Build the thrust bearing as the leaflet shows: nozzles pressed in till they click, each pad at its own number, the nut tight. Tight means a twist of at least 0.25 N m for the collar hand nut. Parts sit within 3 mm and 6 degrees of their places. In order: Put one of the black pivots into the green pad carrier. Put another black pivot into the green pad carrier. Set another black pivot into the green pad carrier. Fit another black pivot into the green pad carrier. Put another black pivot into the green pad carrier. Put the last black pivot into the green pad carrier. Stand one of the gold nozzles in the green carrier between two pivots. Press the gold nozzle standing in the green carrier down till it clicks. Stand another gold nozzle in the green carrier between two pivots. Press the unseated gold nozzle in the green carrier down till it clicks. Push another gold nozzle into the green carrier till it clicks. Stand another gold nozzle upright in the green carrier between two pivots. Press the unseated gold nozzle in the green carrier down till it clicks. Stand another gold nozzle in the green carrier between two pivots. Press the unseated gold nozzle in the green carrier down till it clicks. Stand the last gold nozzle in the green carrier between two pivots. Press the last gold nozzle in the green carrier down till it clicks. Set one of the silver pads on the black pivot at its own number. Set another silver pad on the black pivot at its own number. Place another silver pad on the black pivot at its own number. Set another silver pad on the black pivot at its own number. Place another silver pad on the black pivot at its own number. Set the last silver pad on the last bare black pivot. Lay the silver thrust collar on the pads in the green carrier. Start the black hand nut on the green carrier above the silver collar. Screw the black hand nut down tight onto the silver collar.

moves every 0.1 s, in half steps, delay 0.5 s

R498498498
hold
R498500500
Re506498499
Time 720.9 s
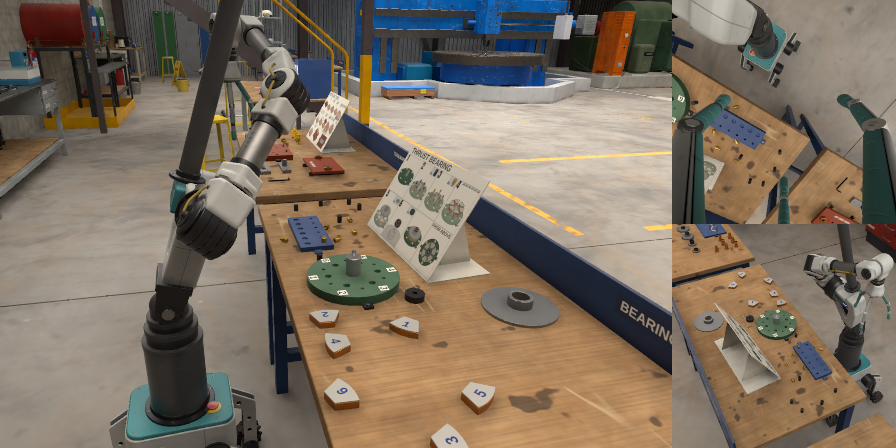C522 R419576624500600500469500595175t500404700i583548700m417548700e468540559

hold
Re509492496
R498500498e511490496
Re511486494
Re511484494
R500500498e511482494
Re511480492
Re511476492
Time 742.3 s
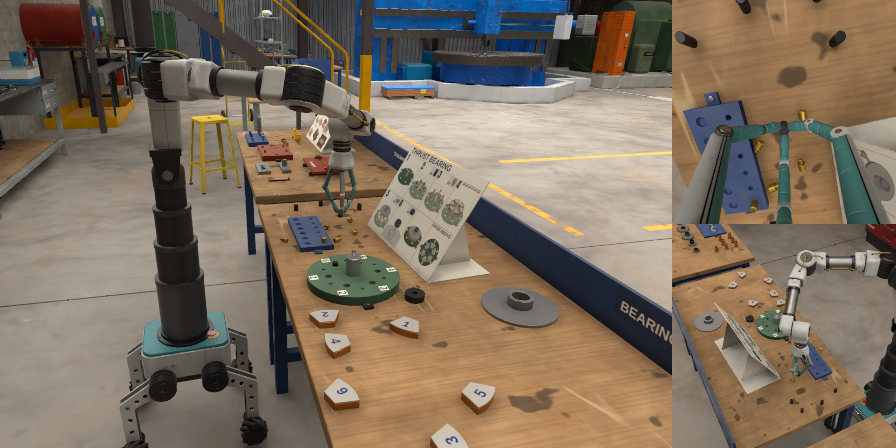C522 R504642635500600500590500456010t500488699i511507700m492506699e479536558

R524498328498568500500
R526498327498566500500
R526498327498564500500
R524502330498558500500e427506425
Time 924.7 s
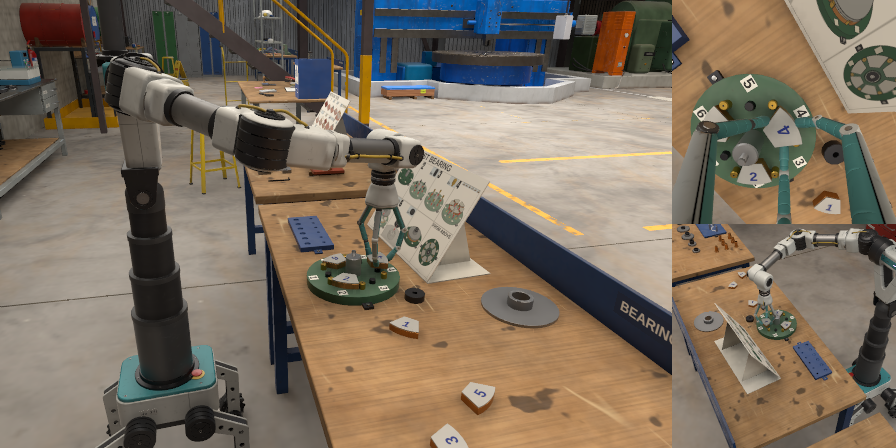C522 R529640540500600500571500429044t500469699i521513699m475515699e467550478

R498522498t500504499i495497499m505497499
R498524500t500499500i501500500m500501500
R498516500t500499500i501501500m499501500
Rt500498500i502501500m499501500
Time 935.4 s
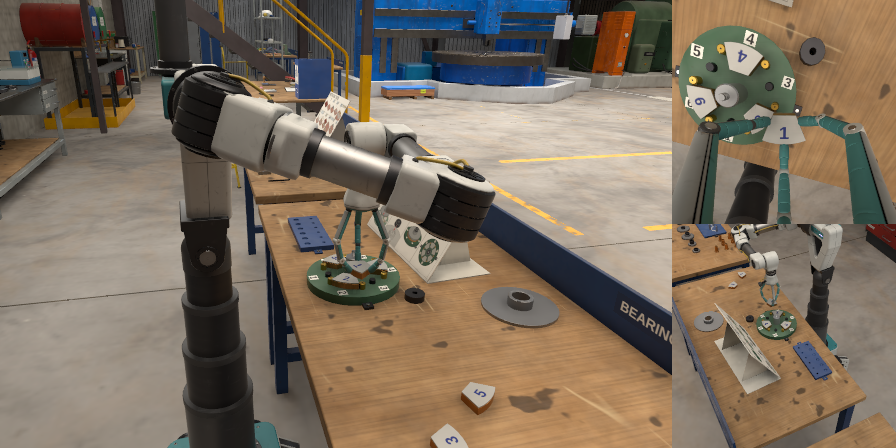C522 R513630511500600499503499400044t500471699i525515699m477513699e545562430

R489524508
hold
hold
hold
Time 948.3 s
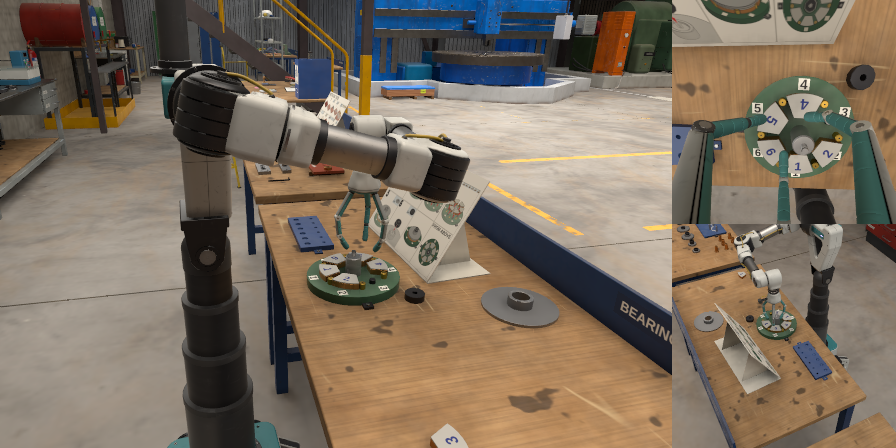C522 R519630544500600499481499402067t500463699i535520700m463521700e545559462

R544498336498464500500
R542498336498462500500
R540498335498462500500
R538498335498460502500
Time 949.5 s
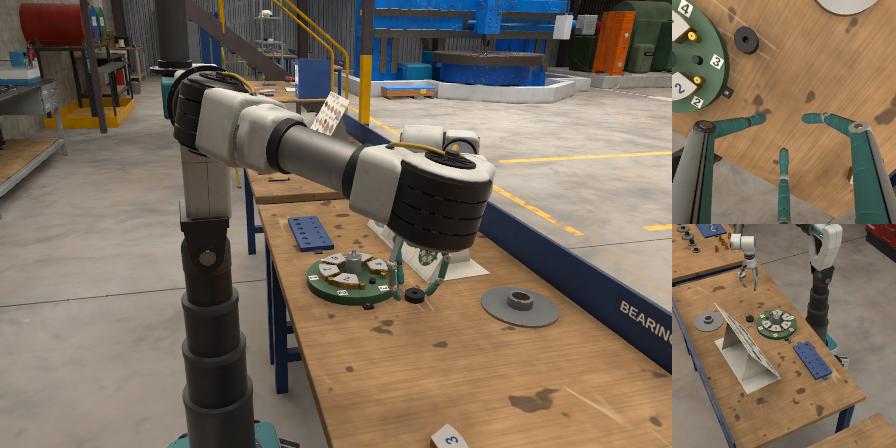C522 R540624469500600500536500407063t500462700i533519699m467519700e531547385

R516508331500468500500
R513522336500468500500
R512552349500472500500
R510578369500474500500
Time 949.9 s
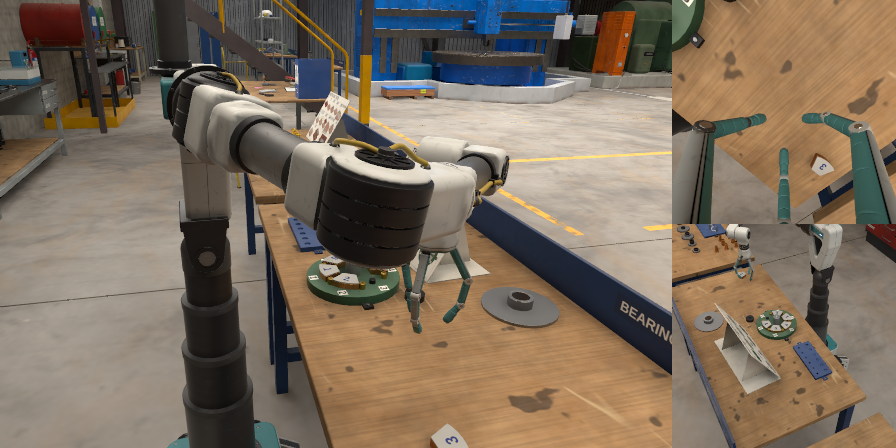C522 R545624442500600500555500416063t500462700i533519699m467519700e512541364

R507590403498480498500
R505586434498484498500
R501560463
hold
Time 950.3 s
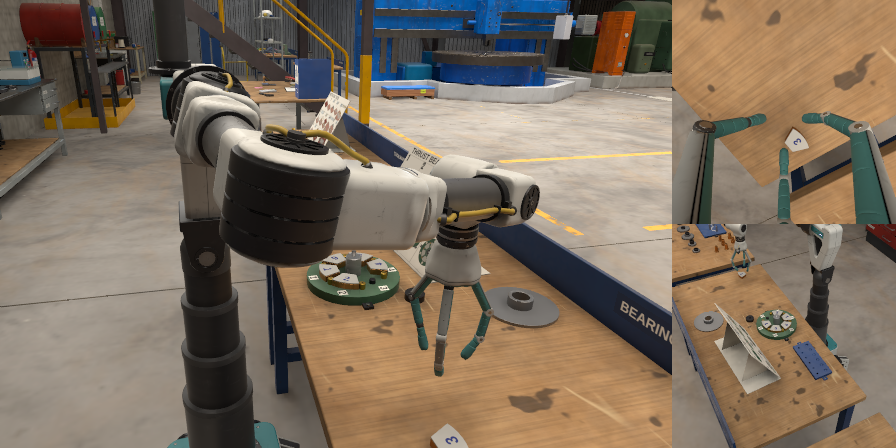C522 R548626416500600501568501427063t500462700i533519699m467519700e492535352

hold
R498502500
hold
hold
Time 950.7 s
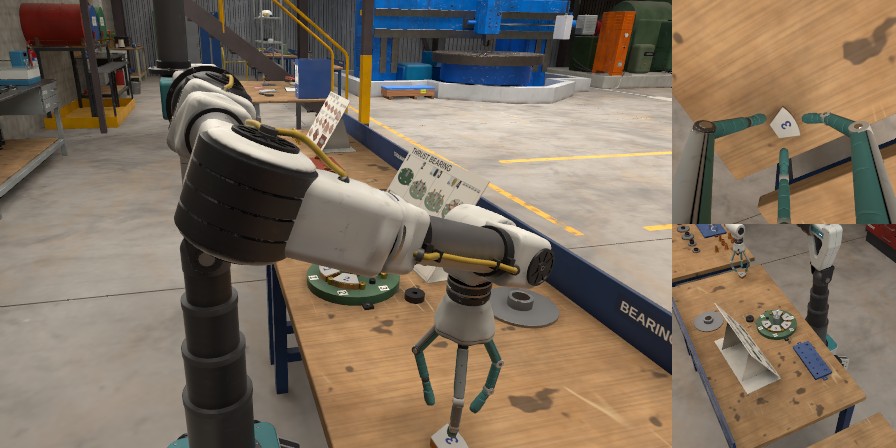C522 R549640401500600500576500435063t500462700i533519699m467519700e484533349

R498514502
R498530502
R498542502500498500500
R498544502t500503500i498499500m503498500
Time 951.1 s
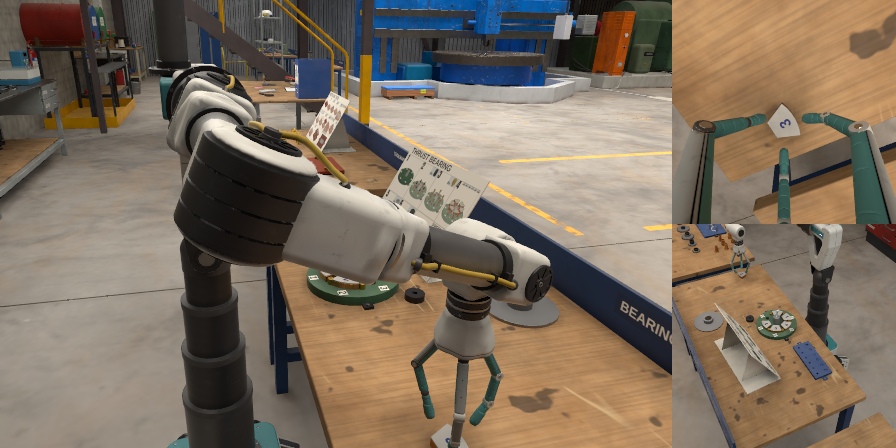C522 R549643399500600500577500436063t500462700i533519699m467519700e484534350

R498532502t500506500i496497500m505497500
hold
Rt500506500i496497500m505497500
Rt500506500i496498500m505497500
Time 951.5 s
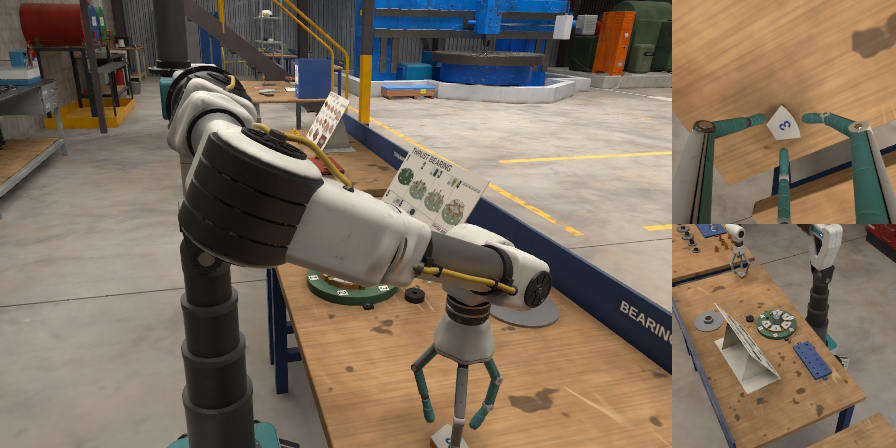C522 R549646399500600500577500436063t500462700i533519699m467519700e485534350

Rt500501500i496498500m501500500
Ri496498500
Ri496498500
Ri496498500
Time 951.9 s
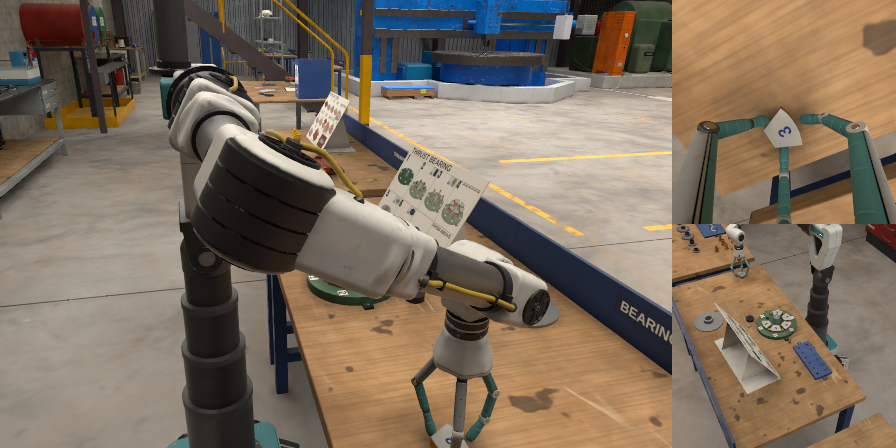C522 R549651399500600500577500436053t500468700i529517699m471517700e487536351

Ri496498500
Ri496498500
Rt500507498i494496498m508495498
Rt500513497i487493496m515491496
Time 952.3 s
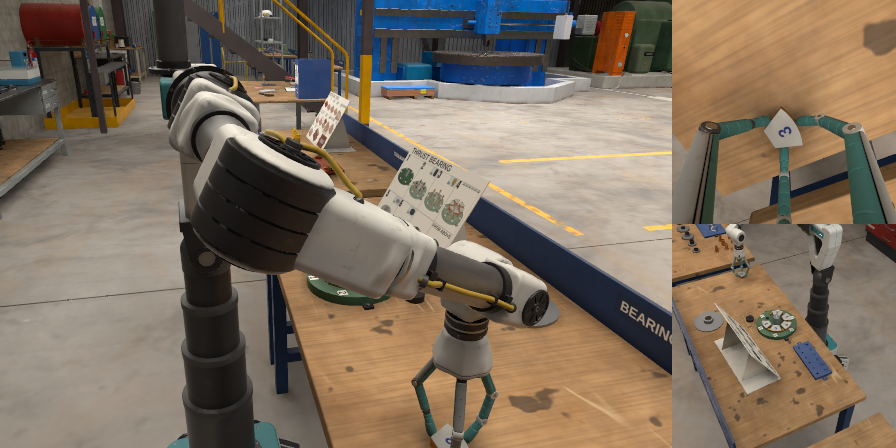C522 R549651399500600500577500436049t500469700i525514699m472517700e488536351

R496494503500502500500t500518495i481489493m521487493
R494470511500504500500
R493442526500508500500t500516496
R490418561500514500500m520487494
R483412597500522500500
R478430633500530500500
R475454654500536500500
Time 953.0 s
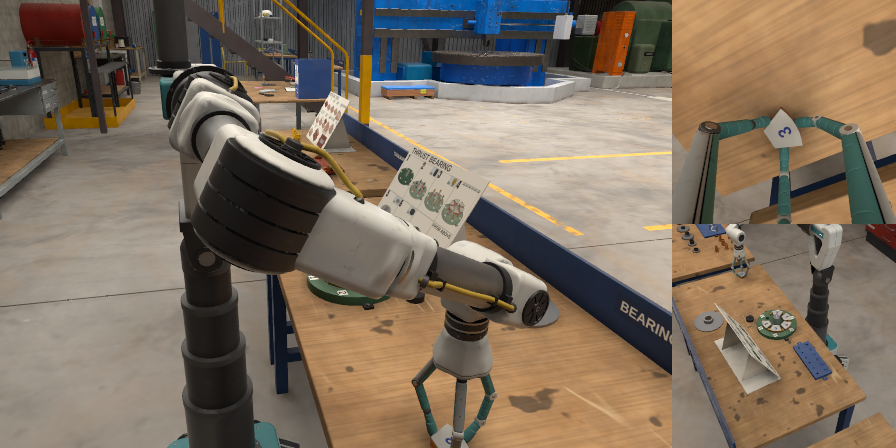C522 R549651399500600500577500436044t500471699i521512699m474516699e488536351

R471476667500540500500e598532547
R469488670500544500500
R469492670500548500500
R468494670500550500500
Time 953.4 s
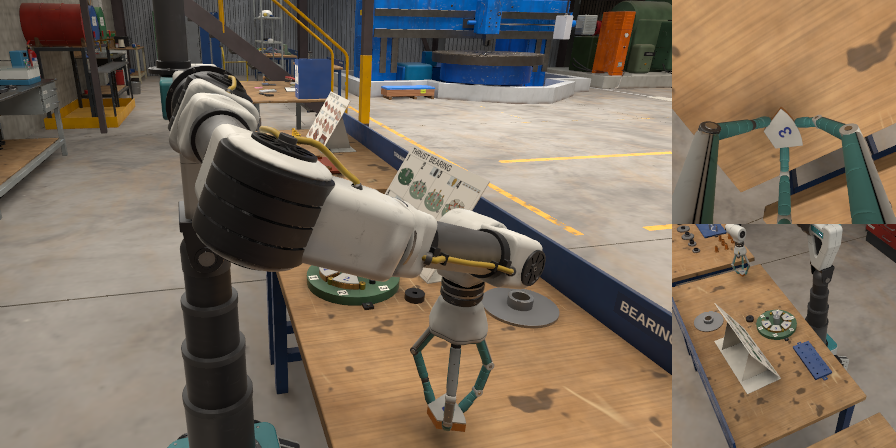C522 R548640409500600500571500430044t500471699i521512699m474516699e488535351

R466494670500552500500
R466494672500554500500e615542611
R464494671502554500500e608542627
R461494669502554500500e600540637
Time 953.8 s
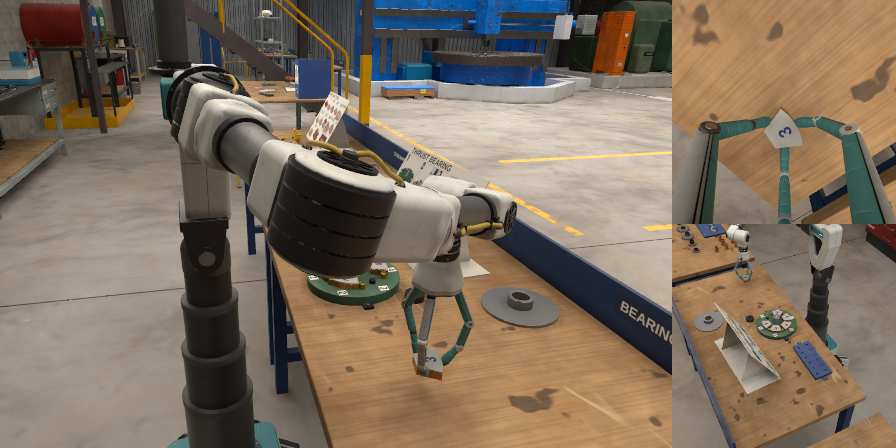C522 R544637434500600500555500416044t500471699i521512699m474516699e501540357

R459496670502552500500e591536645
R459496670502550500500
R457496670500546500500
R457496668500544500500t500515497i481489493m519486494
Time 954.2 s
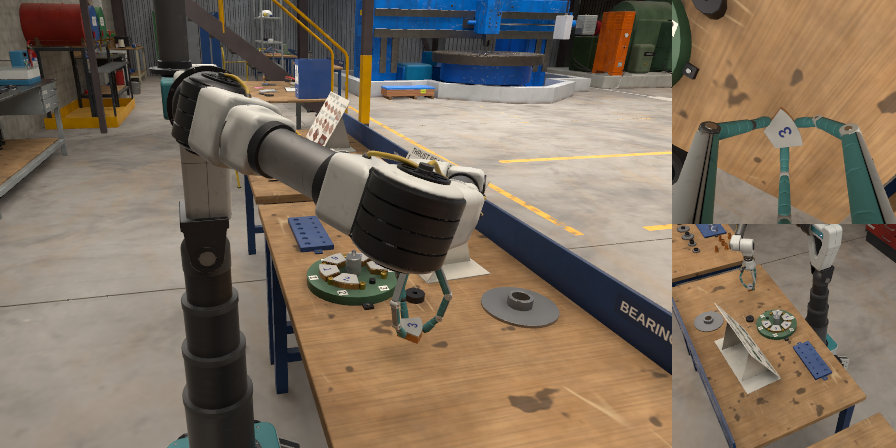C522 R540636460500600500530500405043t500471699i521512699m474516699e521547373

R455500667500540500500
R457506660502536500500
R463514636502528500500
R469518608502520500500
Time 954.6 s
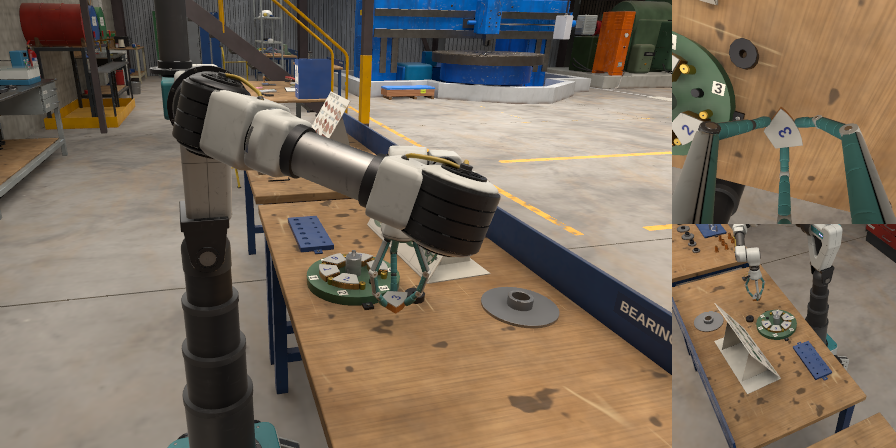C522 R534636487500600500502500400043t500471699i521512699m474516699e537553396

R479514568
R487506535
hold
hold
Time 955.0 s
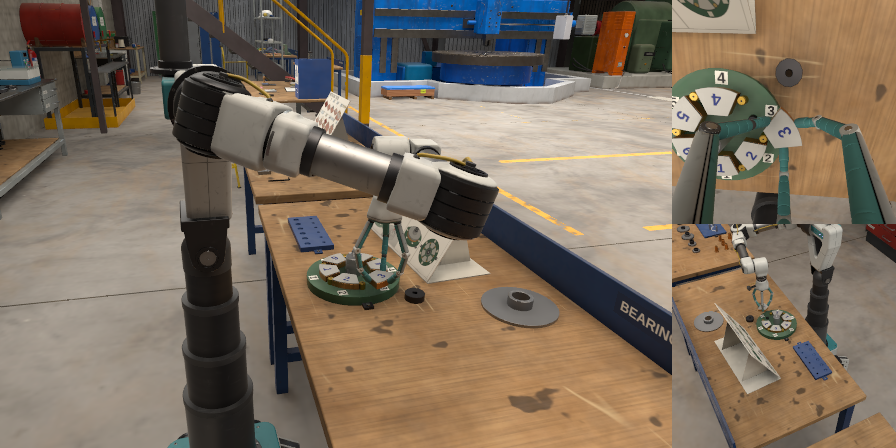C522 R528637513499600500481500402043t500471699i521512699m473515699e545559423

hold
R498504500m521488494
R498514498500498500500t500512497i486492495m516491495
R498520498t500504499i495497499m505497499
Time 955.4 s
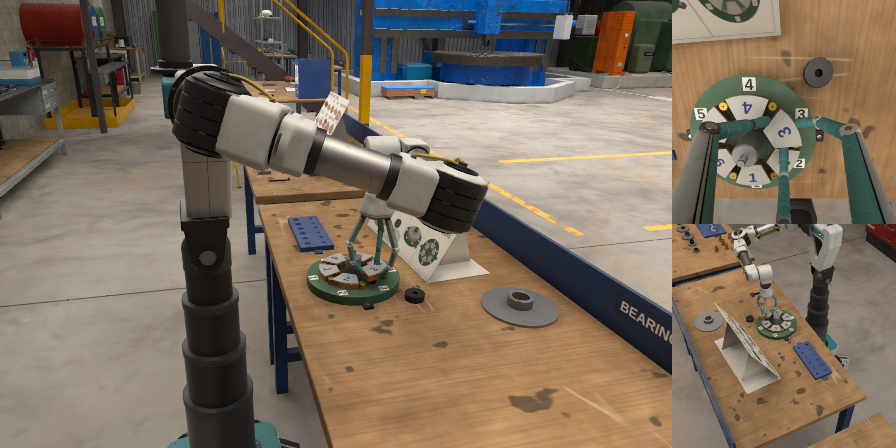C522 R525640524500600500475500403043t500470699i521512699m473515699e546563437

R496522499t500499500i501500500m499500500
Rt500499500i501501500m499500500
R496508501500498500500t500498500i501501500m498500500
Ri501501500m498501500
hold
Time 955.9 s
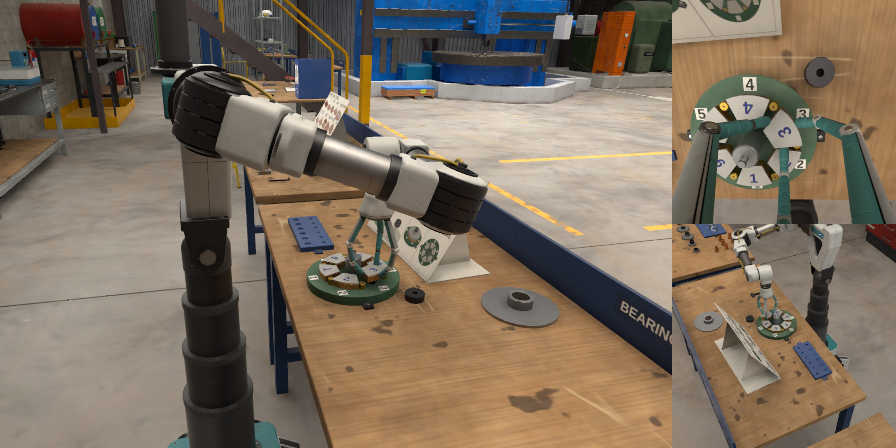C522 R525641524500600500475500403044t500471699i521512699m473516699e546564437

R498502500t500498500m497501500
R498502500500500498500
Rm496501501
Rm496502501
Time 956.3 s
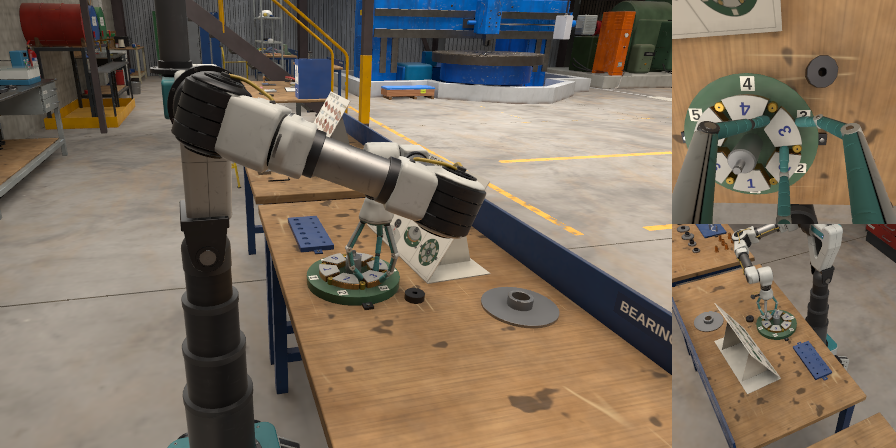C522 R525643524499600501476500403047t500468699i523513699m472516699e545565437

R496500501t500497500i501501499m495503501
R502480500t500490501i510505500m489506501
R512452498500502500500t500484500i514508500m484509500
R540424494500504500500t500483500m483510500
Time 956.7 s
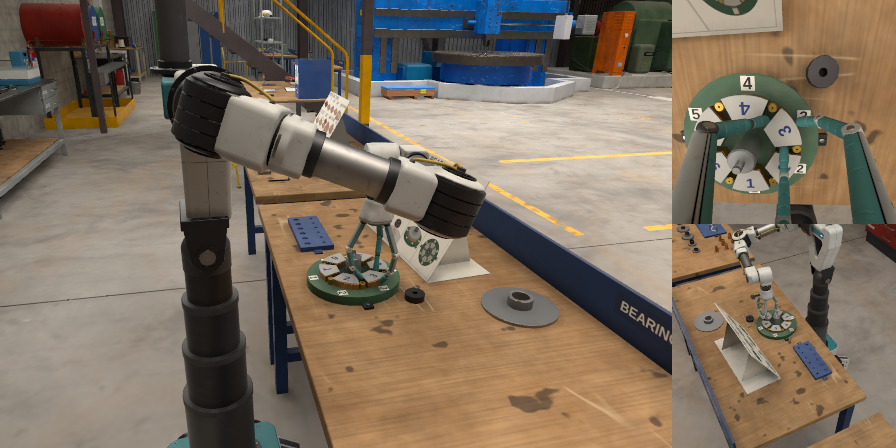C522 R525644523499600501476501403048t500468699i524514699m472516699e545565437

R571406489500508500500t500488500m492505500
R607420482500510500500t500501500m503499500
R634446477500514500500t500506500m507496500
R652474473498516500500m507496500
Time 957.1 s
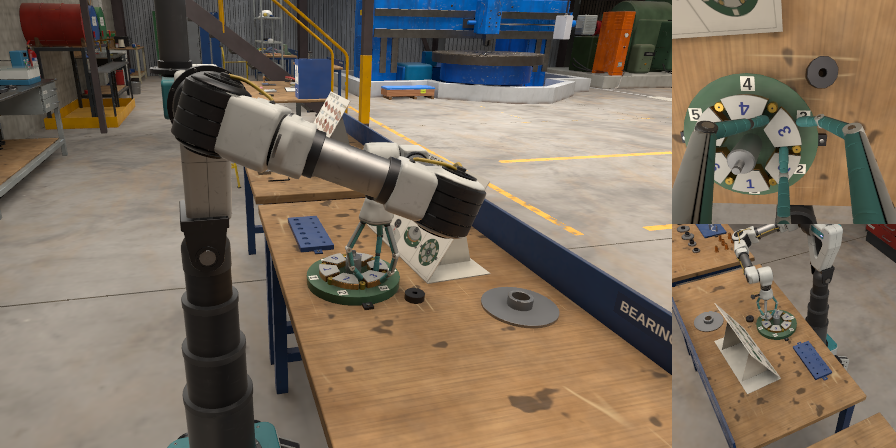C522 R525643523500600501476501403052t500466699i526515699m470517699e545565437

R662488473500518500500t500503500
R664494472500518498500
R663496471500518498500
R665496470500518498500
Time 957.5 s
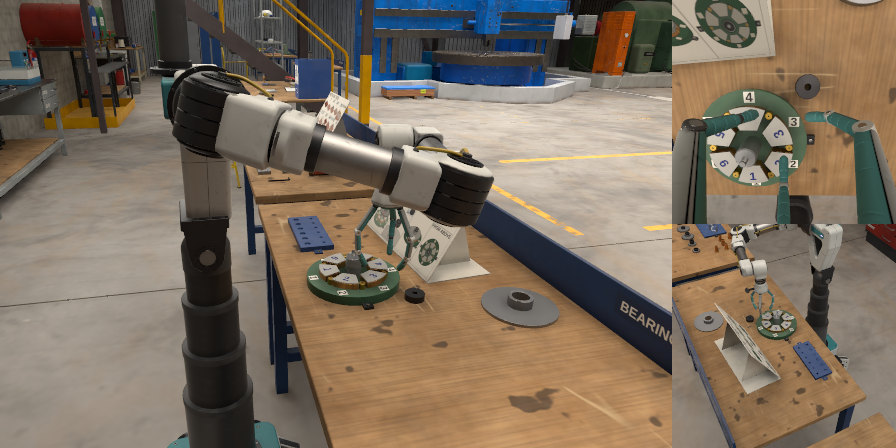C522 R534631522500600501473501404083t500450699i537522699m456525699e547558434

R665498470500518498500
R663498471500518498500
R661500471500518498500
R652518473500516498500
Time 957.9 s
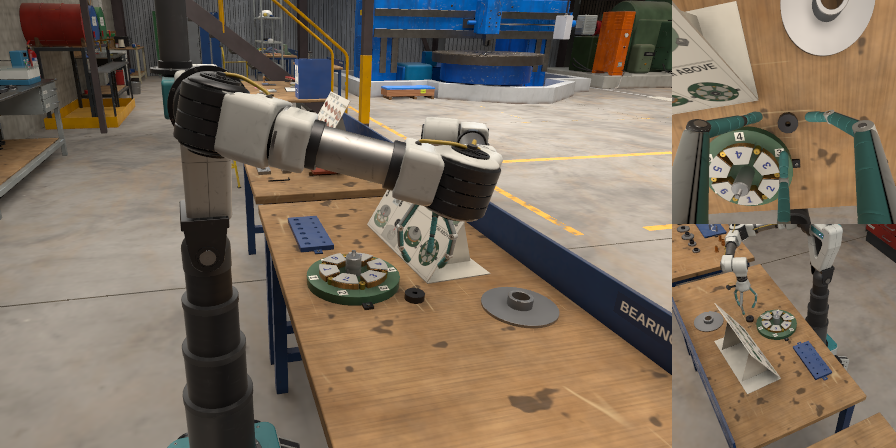C522 R559628518499600501465500406074t500456699i537522699m462522699e548554429

R638542478499514496500
R601564483499510496500
R559574490499508496500
R525560495
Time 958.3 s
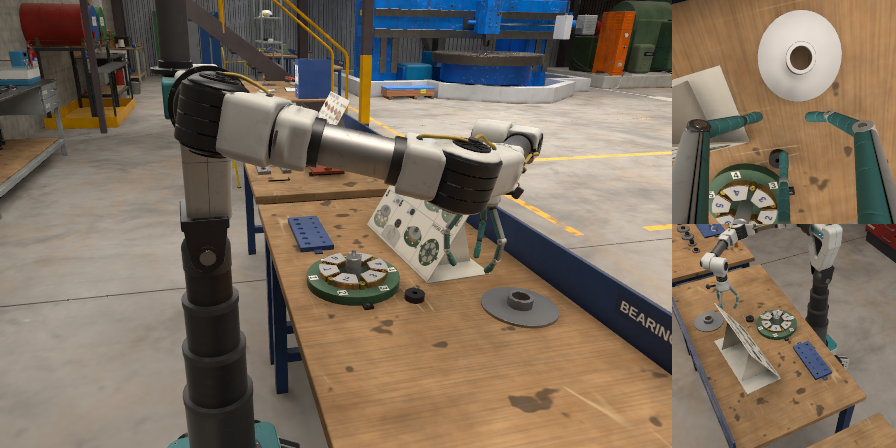C522 R585628513499600500456500410074t500456699i537522699m462522699e548552432

hold
R500514500
hold
hold
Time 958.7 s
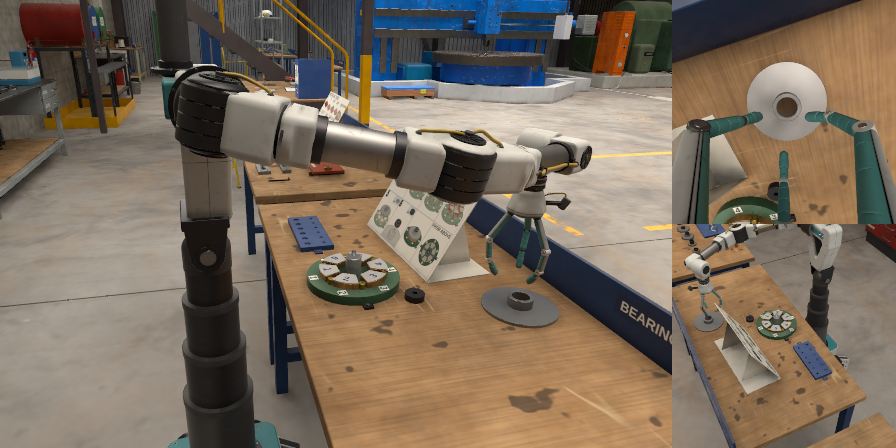C522 R608633509498600500449499414074t500456699i537522699m462522699e549552443

hold
R496514499
R496530499
R494542499
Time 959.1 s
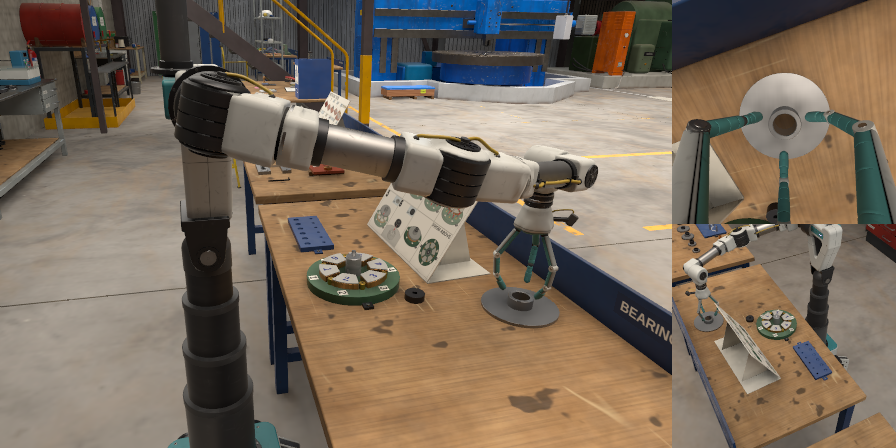C522 R611641508499600500447500415074t500456699i537522699m462522699e548555446

R496544501t500503500i498499500m503499500
R496532501t500505500i496498500m504498500
Rm504498500
Rt500505500i496498500m504497500
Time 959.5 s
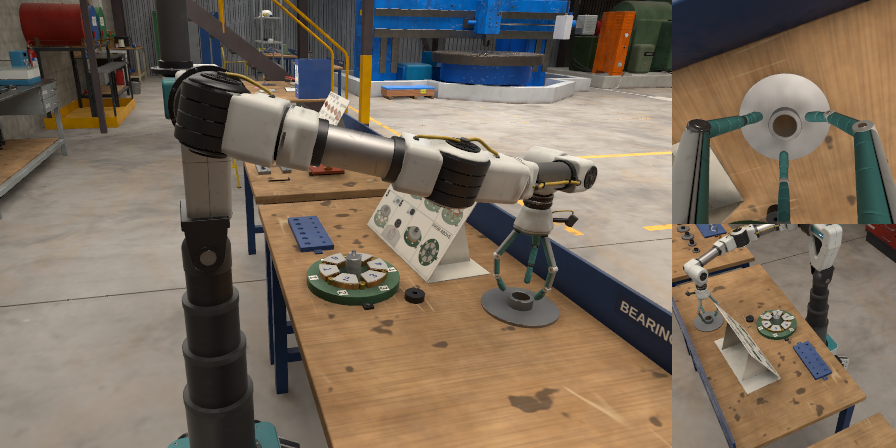C522 R612642508500600500447500415074t500456699i537522699m462522699e548555446

Rt500505500i496497500m504497500
Rt500505500i496497500m504497500
Rt500505500i496497500m505498500
Rt500505500i496498500m505498500
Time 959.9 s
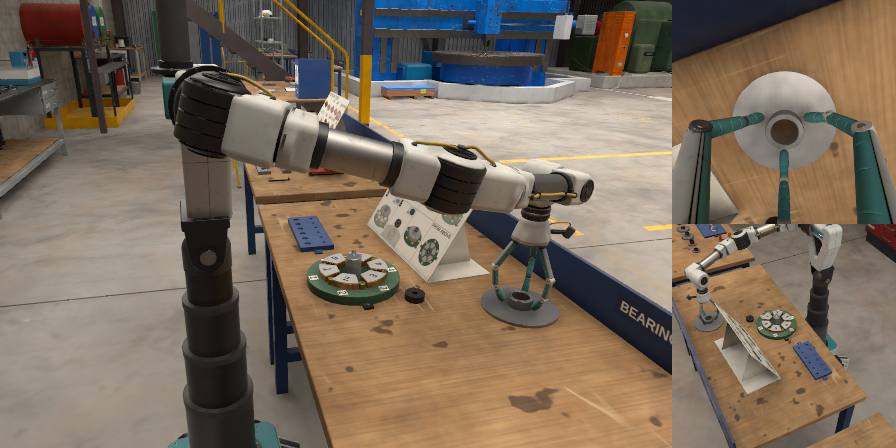C522 R611649508500600500447500415068t500460699i535520699m465520700e547559447

Rt500499500i500501500m501500500
Rt500512497i484491496m516491496
Rt500525493i468481490m532482489
Rt500535488i456474482m543475481
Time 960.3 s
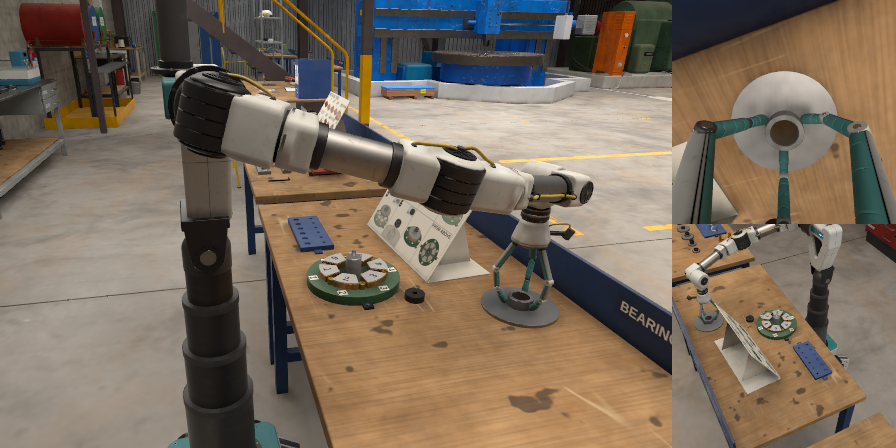C522 R611649508500600500447500415057t500466699i531518699m470517700e547559447

Ri458475482
hold
R496496501
hold
R494494499
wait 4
R492464502500498500500
R490432502500494500500
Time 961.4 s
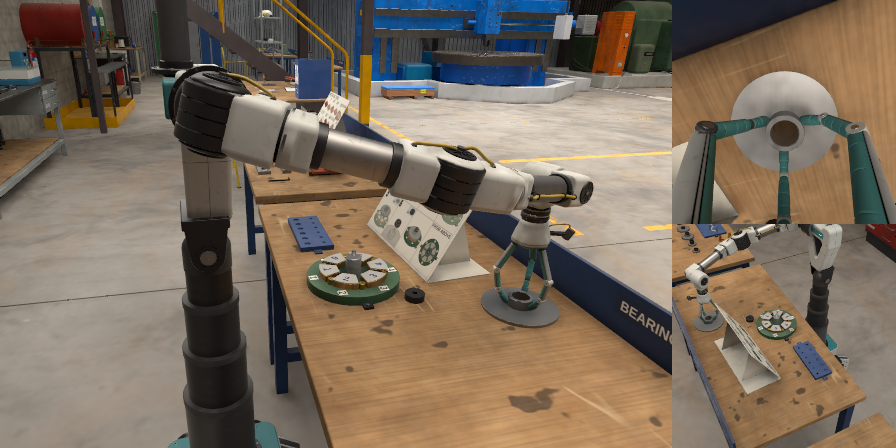C522 R611649508500600500447500415051t500469698i528517699m472516699e547559448

R488386502500488500500
R487342507502482500500
R481312508502476500500
R479306506500472500500
R479308506500468500500
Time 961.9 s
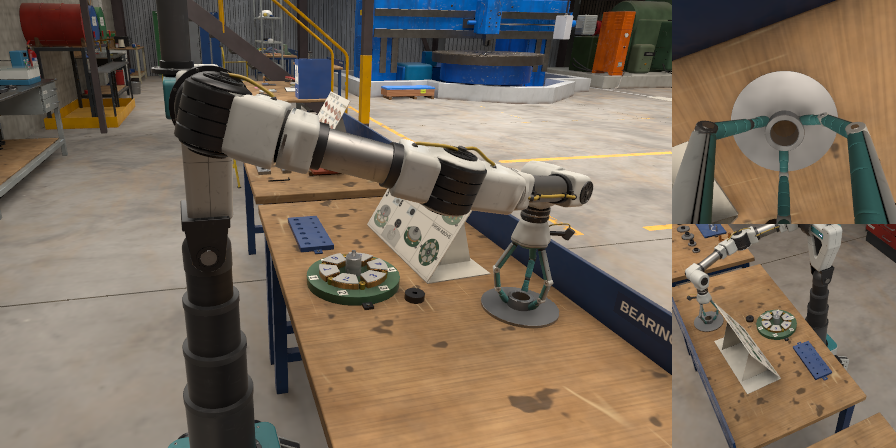C522 R611649508500600500447500415051t500469698i528517699m472516699e547559447

R477314507500466500500
R465320509500462500500
R450330514500460500500
R417354521500458500500
